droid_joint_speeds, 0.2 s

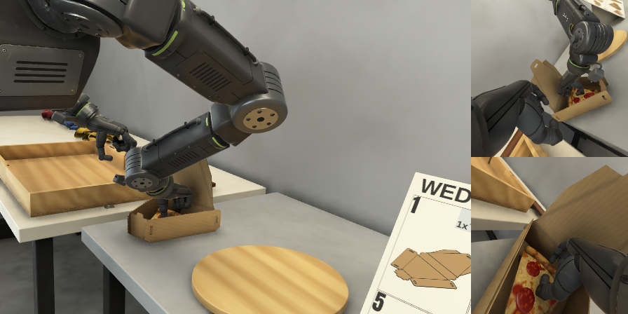R joints 68 13 -125 101 2 -75 118, 439 19 823, 24 4 -97, 96 16 24, 15, tips 16 20 90, 15 57 93, 6 38 53, -8 36 47, -18 35 42. L joints 20 71 -54 133 41 -28 17, 378 151 946, 16 -21 -96, -62 74 -26, 18, tips 14 -18 90, 14 -61 92, 5 -36 62, -8 -34 56, -18 -33 50. Torso joints 808. Base. Camera -243 -665 1190, 78 59 -21, 61 -79 7

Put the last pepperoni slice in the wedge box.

[0.00, 0.01, 0.00, 0.01, 0.00, -0.01, 0.00, 0.79, 0.000, 0.000, 0.000, 0.000, 0.002, -0.005, 0.000, 0.000, 0.000, 0.000, 0.000, 0.000, 0.000, 0.000, 0.000, 0.00, 0.00, 0.00, 0.00, 0.00, 0.00, 0.00, 0.77, 0.000, 0.000, 0.000, 0.000, 0.000, 0.000, 0.000, 0.000, 0.000, 0.000, 0.000, 0.000, 0.000, 0.000, 0.000, 0.000, 0.000, 0.000, 0.00]
